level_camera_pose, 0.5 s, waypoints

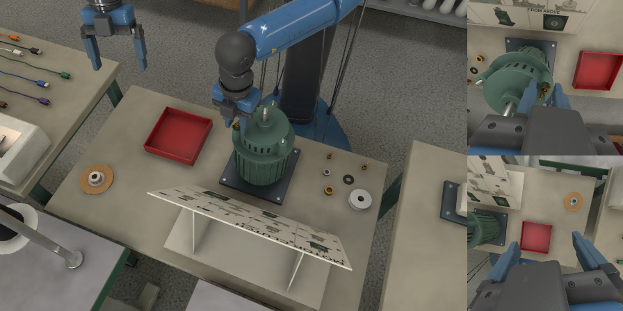R -270 563 571, -1 94 -34, -100 0 4, 94. L -10 676 481, 0 100 0, -88 0 47, 30. Base. Camera 914, -2 86 50, 100 3 0
R433641393499594466400500504094 L498669370500600500412500547030 B500500500

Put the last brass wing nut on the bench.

L498669370500600500412500547000
